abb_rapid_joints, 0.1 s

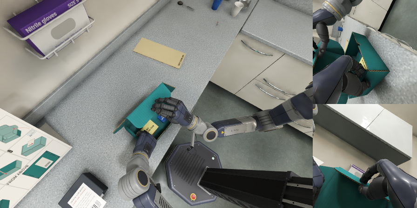R joints -58 -6 11 96 -130 -39 123, 468 43 195, 94 25 -22, 21 8 98, 8, tips 16 35 125, 22 57 126, 9 60 127, -14 60 124, -27 51 109. L joints 71 25 -73 103 60 -80 -92, 450 157 58, 47 -4 -88, 8 100 0, 3, tips 14 -36 124, 21 -55 124, 5 -55 125, -13 -55 121, -28 -52 109. Torso joints 669. Base. Camera 375 218 694, 19 -36 -91, -80 -59 6
T_ROB_R: MoveAbsJ [-57.8,-6.4,10.7,95.9,-130.0,-39.4,122.8], vmax, fine, tool0;
T_ROB_R: g_MoveTo 8.2;
T_ROB_R: Set_thumb [15.9,35.2,124.6];
T_ROB_R: Set_index [21.6,57.0,126.4];
T_ROB_R: Set_middle [8.5,59.7,126.9];
T_ROB_R: Set_ring [-14.4,60.5,124.4];
T_ROB_R: Set_little [-27.2,51.4,108.9];
T_ROB_L: MoveAbsJ [70.6,24.8,-73.3,103.2,60.1,-79.8,-91.7], vmax, fine, tool0;
T_ROB_L: g_MoveTo 3.2;
T_ROB_L: Set_thumb [14.1,-36.5,124.1];
T_ROB_L: Set_index [20.7,-54.5,124.5];
T_ROB_L: Set_middle [5.5,-54.9,125.0];
T_ROB_L: Set_ring [-12.8,-55.0,120.8];
T_ROB_L: Set_little [-27.6,-52.2,109.4];
Set_torso [668.9];
Set_base [0.0,0.0,0.0];

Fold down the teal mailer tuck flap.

T_ROB_R: MoveAbsJ [-57.0,-6.8,9.9,96.6,-124.3,-38.1,119.3], vmax, fine, tool0;
T_ROB_R: g_MoveTo 15.9;
T_ROB_R: Set_thumb [15.4,29.3,123.6];
T_ROB_R: Set_index [21.5,65.6,124.9];
T_ROB_R: Set_middle [7.1,65.5,124.8];
T_ROB_R: Set_ring [-13.9,67.8,122.3];
T_ROB_R: Set_little [-28.3,65.9,109.0];
T_ROB_L: MoveAbsJ [70.6,24.8,-73.2,103.0,60.2,-79.7,-91.7], vmax, fine, tool0;
T_ROB_L: g_MoveTo 0.0;
T_ROB_L: Set_thumb [19.9,-77.4,101.1];
T_ROB_L: Set_index [19.1,-30.8,112.3];
T_ROB_L: Set_middle [5.1,-41.9,118.0];
T_ROB_L: Set_ring [-11.8,-48.4,117.7];
T_ROB_L: Set_little [-27.6,-52.1,109.4];
Set_base [0.0,0.1,0.0];
